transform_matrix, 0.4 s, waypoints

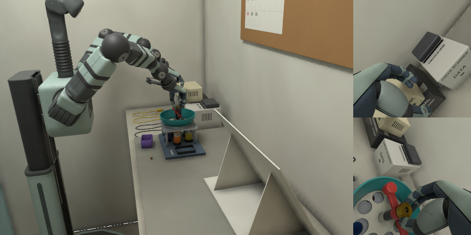R 503 -29 189, 0 0 -100, 86 51 0, 17, tips 9 24 103, 20 55 105, 5 52 103, -8 35 47. L 540 258 196, 1 0 -100, -100 1 -1, 45, tips 12 -10 105, 20 -68 105, 6 -68 105, -9 -34 55. Base. Camera 289 -1309 620, 15 93 -35, 98 -18 -5
right matrix: -0.507 0.862 -0.002 0.503 0.862 0.507 0.003 -0.029 0.003 0.000 -1.000 0.189; gripper: 0.017; thumb: 0.009 0.024 0.103; index: 0.020 0.055 0.105; middle: 0.005 0.052 0.103; ring: -0.008 0.035 0.047
left matrix: -0.007 -1.000 0.006 0.540 -1.000 0.007 0.004 0.258 -0.004 -0.006 -1.000 0.196; gripper: 0.045; thumb: 0.012 -0.010 0.105; index: 0.020 -0.068 0.105; middle: 0.006 -0.068 0.105; ring: -0.009 -0.034 0.055
base: 0.000 0.000 0.000

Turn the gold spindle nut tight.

right matrix: 0.264 0.964 0.003 0.500 0.964 -0.264 0.000 -0.025 0.001 0.003 -1.000 0.189; gripper: 0.002; thumb: 0.019 0.036 0.100; index: 0.019 0.047 0.103; middle: 0.005 0.050 0.102
left matrix: -0.007 -1.000 0.008 0.540 -1.000 0.007 0.002 0.260 -0.002 -0.008 -1.000 0.196; thumb: 0.012 -0.011 0.105
